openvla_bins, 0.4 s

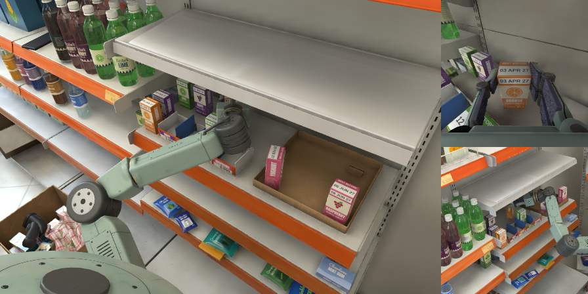R 37 -138 944, 3 -45 89, 100 -1 -4, 51. Base. Camera 1417, -4 -75 -67

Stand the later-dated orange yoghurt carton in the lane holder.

87 123 126 142 171 163 104 128 128 128
